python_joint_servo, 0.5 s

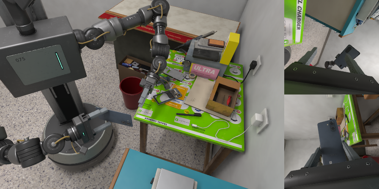R joints 51 4 -44 95 -53 6 -47, 466 180 183, -15 99 -4, 19 -1 -98, 72. L joints 25 102 -50 129 -2 17 -4, 424 359 134, 55 -72 -42, 42 -20 89, 91. Torso joints 520. Camera 905 121 818, -58 29 -76, 44 90 1
right.servo_j([0.887, 0.066, -0.767, 1.652, -0.923, 0.110, -0.827])
right.gripper.move(0.072)
left.servo_j([0.435, 1.784, -0.880, 2.259, -0.039, 0.302, -0.062])
left.gripper.move(0.091)
torso.move(0.520)

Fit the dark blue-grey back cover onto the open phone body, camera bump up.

right.servo_j([1.212, 0.017, -0.939, 1.252, -1.080, 0.469, -1.172])
right.gripper.move(0.069)
left.servo_j([0.426, 1.893, -0.727, 2.244, -0.372, 0.255, 0.176])
